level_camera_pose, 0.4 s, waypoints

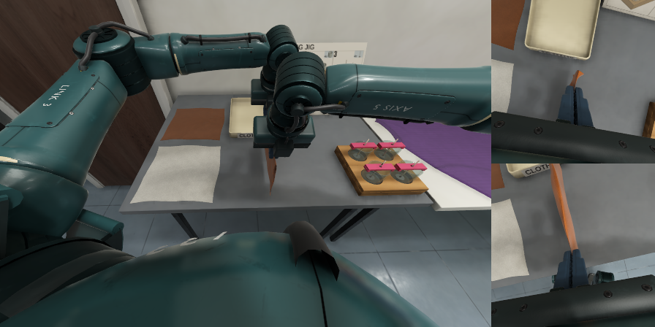R 71 291 290, 1 94 34, 100 0 -1, 2. L 70 291 461, 0 94 34, 100 0 -1, 2. Base. Head 17 49. Camera 453, 0 75 66, 100 0 0
R518573323501594534600500499002 L518573365500594534600500499002 B500500500 E500500

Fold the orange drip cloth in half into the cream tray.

R518573323500594534600500499001 L518573365501594534600500499005 B546525501 E499500
